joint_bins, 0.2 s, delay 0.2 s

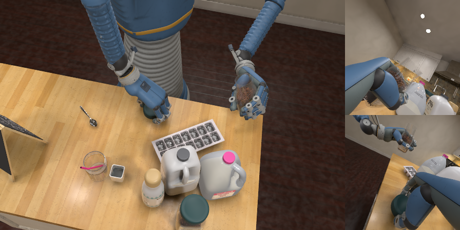R joints 130 21 -7 124 -45 29 -5, 558 -336 28, 0 1 -100, 89 47 0, 74, tips 27 22 198, 37 123 200, 7 121 200, -22 115 194. L joints 74 26 68 87 -56 50 23, 818 -78 170, 40 -90 -17, -86 -31 -41, 20, tips 27 -49 196, 37 -101 197, 8 -89 198, -22 -100 193. Torso joints 422. Camera 1205 -733 1246, -40 32 -86, 55 83 5

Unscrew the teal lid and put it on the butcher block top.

130 128 128 128 127 127 129 99 126 128 128 128 128 128 129 128 128 128 128 128 128 128 128 128 128 128 128 8 128 128 128 128 128 128 128 128 128 128 128 128 128
